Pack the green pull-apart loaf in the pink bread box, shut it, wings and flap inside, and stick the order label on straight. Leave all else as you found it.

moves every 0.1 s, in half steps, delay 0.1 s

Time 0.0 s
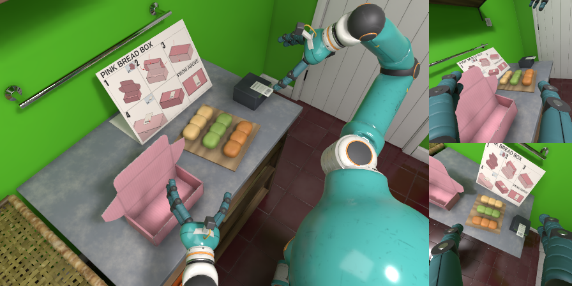C552 R546632419443573537520469593126t500425646i512574647m488574647e629639421 L491668340496507600593536501126t500575645i512426647m488426647e489721232

hold
E510494
E536481
E568464
E593451
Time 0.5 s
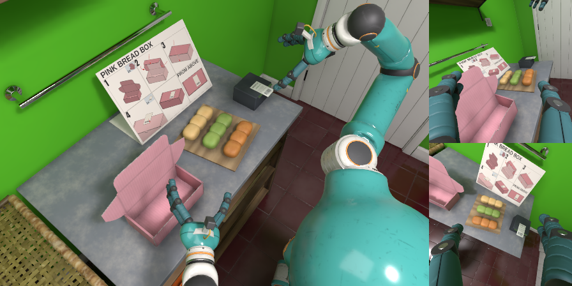C552 R546632419443573537520469593126t500425646i512574647m488574647e629639421 L491668340496507600593536501126t500575645i512426647m488426647e489721232

E600447
E586455
E555471
hold
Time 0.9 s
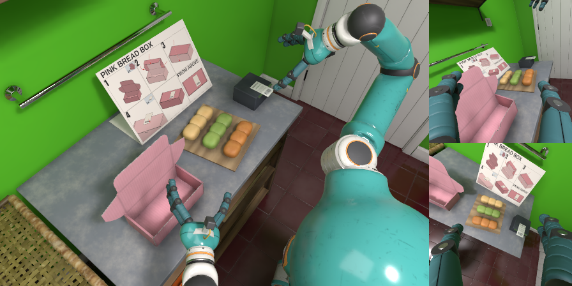C552 R546632419443573537520469593126t500425646i512574647m488574647e629639421 L491668340496507600593536501126t500575645i512426647m488426647e489721232

hold
hold
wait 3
B500499499
B500495490
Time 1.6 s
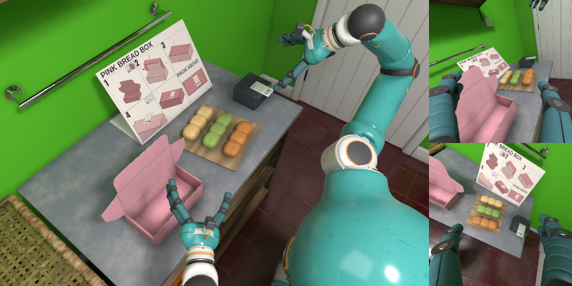C552 R546632419443573537520469593126t500425646i512574647m488574647e629639421 L491668340496507600593536501126t500575645i512426647m488426647e489721232

B500488474
B499481457
B498475445
B498472438
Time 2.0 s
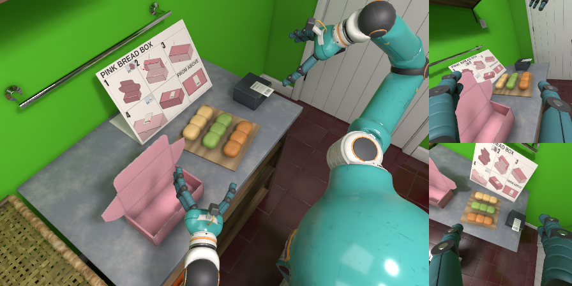C552 R556632425446573541527469591126t500425646i512574647m488574647e640639421 L496668351504507600593536494126t500575645i512426647m488426647e487721244

B499472440
B499476447
B499482460
B499490477
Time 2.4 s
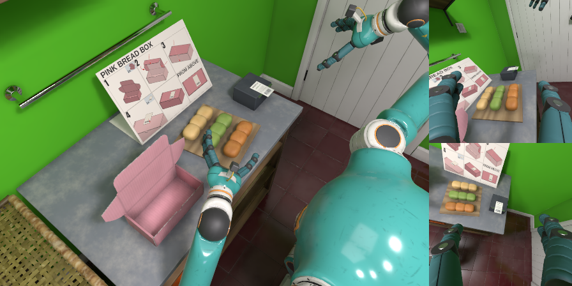C552 R586632440454573550543469585126t500425646i512574647m488574647e667639420 L513668377522507597590536477126t500575645i512426647m488426647e484721273

hold
hold
hold
hold
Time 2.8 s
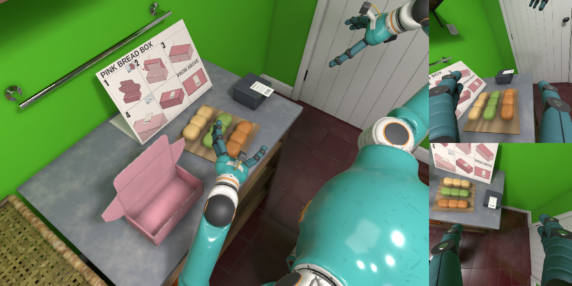C552 R593632441456573552546469583126t500425646i512574647m488574647e673639419 L517668382526507596589536474126t500575645i512426647m488426647e485721280

hold
hold
hold
R472520499498486497500t500507500i500493500m500493500 L483494485493502500500t500492500i500508500m500508500
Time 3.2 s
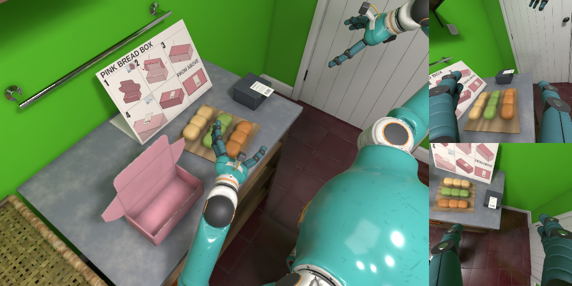C552 R593632441456573552546469583126t500425646i512574647m488574647e673639419 L517668382525507596589536474126t500575645i512426647m488426647e485721279

R445542497495472494500t500512500i500488500m500488500 L468490472487504500500t500488500i500512500m500512500
R434550496494466495500t500511500i500489500m500489500 L461488469484504499500t500489500i500511500m500511500
R434548496494466495500t500509499i500490499m500490499 L463486468483504498500t500491500i500511500m500511500
R435548497494466495500t500507500i500489500m500489500 L464486467484506499500t500493500i500511500m500511500
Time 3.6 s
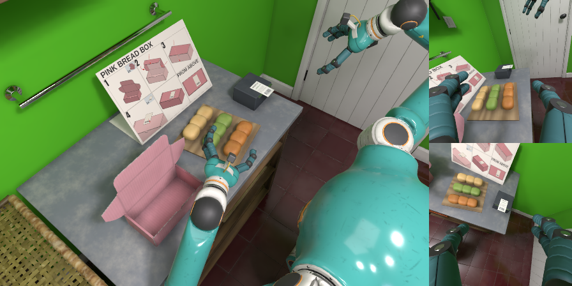C552 R581640441450577539527471592108t500437646i512562647m488562647e671639421 L511666376528516595589533468108t500563646i512438647m488438647e478714274

R435550497494466495500t500506500i500489500m500489500 L462488466483506501500t500494500i500511500m500511500
R435548497495466494500t500506500i500488500m500488500 L460488468483504501500t500494500i500511500m500511500
R433548498495466494500t500507500i500489500m500489500 L461486469484504499500t500494500i500511500m500511500
R433548498494466495500t500507500i500490500m500490500 L463486468484506499500t500493500i500504500m500504500
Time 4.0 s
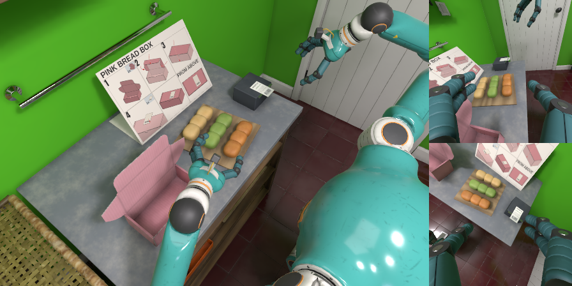C552 R566651439446581522501474597087t500444646i512549647m488549647e666637427 L503663368532528591587529461088t500556646i512451647m488451647e472704267

R434548496494466495500t500508500i500495500m500495500 L463488468484506499500t500492500i500504500m500504500
R434548496494466495500t500508500i500497500m500497500 L463488468484504499500t500491500i500502500m500502500
R433548498494468495500t500502500i500499500m500499500 L463488468483504501500t500496500i500507500m500507500e487468490
R433550498495468494500t500505500i500492499m500492499 L463488468482504499500t500501500i500502500m500502500
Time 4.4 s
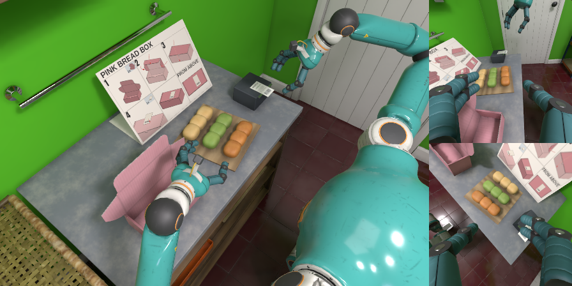C552 R551662438446584503474480595072t500453646i512542647m488542647e655635435 L495661361535538586586523454073t500547646i512456647m488456647e469696262

R432550497495466494500t500501500i500499500m500499500 L463488468483504498500t500498500
R432548497494466495500t500504500 L463486468484504499500t500493499i500505499m500505499
R433548498495468496500 L463488468483506501500t500481497i500513498m500513498
R435548497496468495500 L463488468483506501500t500498500i500501500m500501500
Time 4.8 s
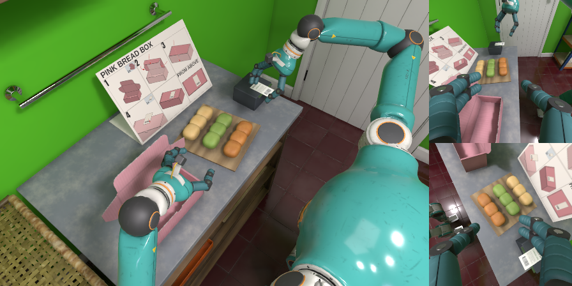C552 R536673437452587486450486585067t500456646i512540647m488540647e640636444 L487658353539548579584516449065t500543646i512460646m488460646e466689260

R432550497495466494500e412512527 L463488468484504499500t500505500i500494500m500494500
R431550495495466494500 L462488467484504499500i500491501m500491501
R432546497494468495500 L463488468484504499500
R432550497494468495500 L463486468484504499500
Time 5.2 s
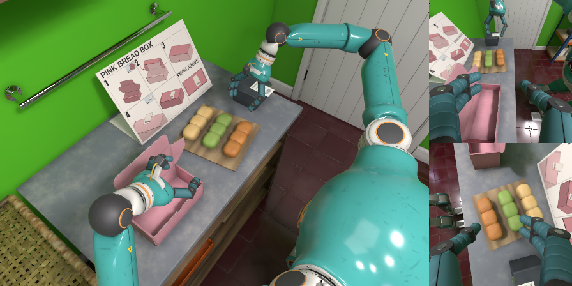C552 R521684436462588471429492570066t500457646i512541647m488541647e620639450 L478656346542557570582509444068t500543645i512458647m488458647e464682259

R432550497495468494500 L464488470483504501500
R432550497495466494500 L463488468483506501500e494452489
R438546498496468495500 L466488468484504499500e498450481
R462528496498482497500 L480492480e500470487
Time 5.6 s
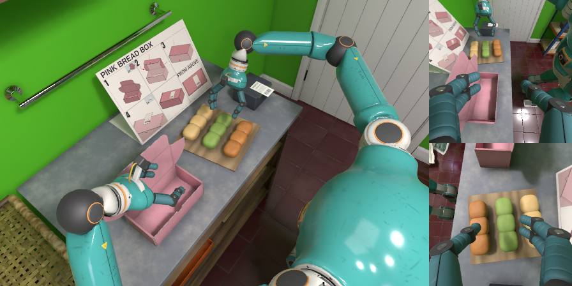C552 R507695435475588458413499550066t500457646i512541647m488541647e598646451 L470653338545565561580502440069t500544645i512457647m488457647e463673257

L494498495e501492494
R501500502501500502500
hold
L500500500
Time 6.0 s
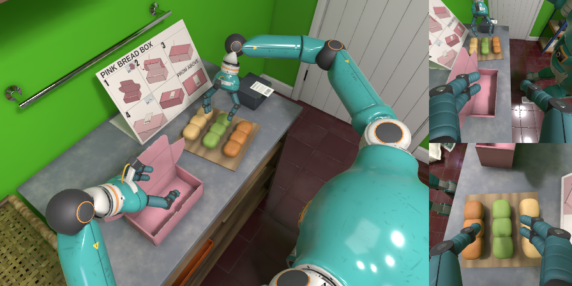C552 R504697435478587457411500545066t500457646i512541647m488541647e590648450 L469653337545567560580500440069t500544645i512457647m488457647e463669255

hold
Re498516501
Re500532503
Re500540503
R499500498e491540502
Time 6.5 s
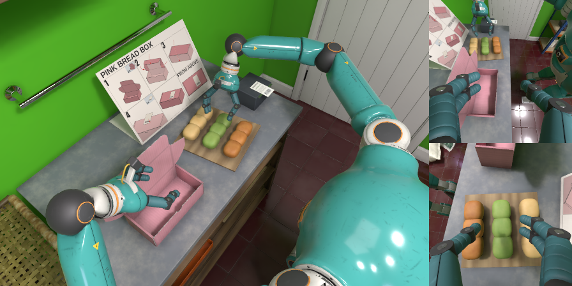C552 R504697435478587457411500545066t500457646i512541647m488541647e590652450 L469653337545567560580500440069t500544645i512457647m488457647e463669255

Re490542500
Re492538499
Re488542497
Re488546494
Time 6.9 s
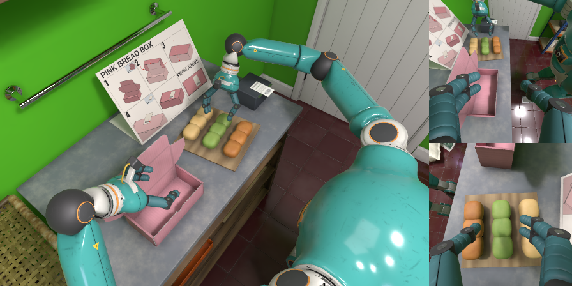C552 R504697434478587457411500545066t500457646i512541647m488541647e589661450 L469653337545567560580500440069t500544645i512457647m488457647e463669255

R500500500e487544493
Re485542491
Re480546487
Re479544486
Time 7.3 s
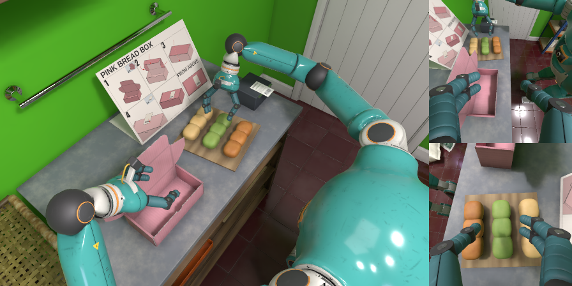C552 R504697434478588457411500545066t500457646i512541647m488541647e586671449 L469653337545567560580500440069t500544645i512457647m488457647e463669255

Re483534488
R500500500
hold
hold
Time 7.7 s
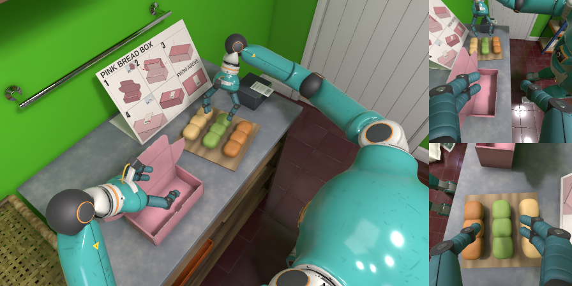C552 R504697434478587457411500545066t500457646i512541647m488541647e583678446 L469653337545567560580500440069t500544645i512457647m488457647e463669256

hold
R500536503e512504503
R498570504e520518503
R500572503
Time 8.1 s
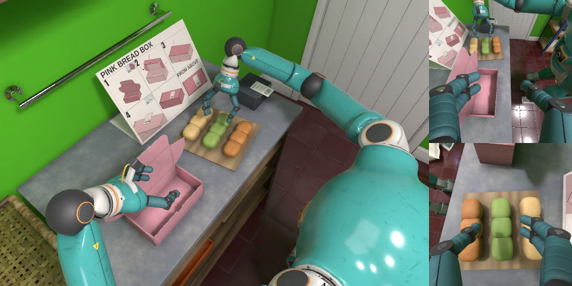C552 R504703435478588457411500545066t500457646i512541647m488541647e584678447 L469653337545567560580500440069t500544645i512457647m488457647e463669255

R501560502
R500550500
R500542500
R500524500
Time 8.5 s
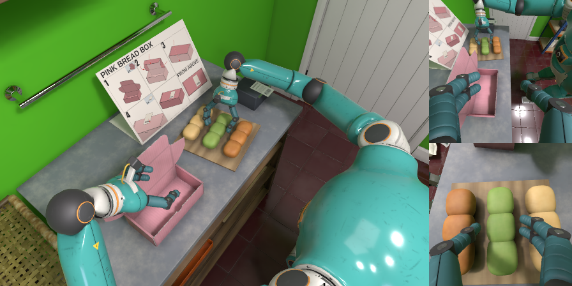C552 R504715435478588457411500545066t500457646i512541647m488541647e587683446 L469653337545567560580500440069t500544645i512457647m488457647e463669255

R500508500
hold
R500500500t500504500i500496500m500496500
Rt500511500i500488500m500488500
Rt500512500
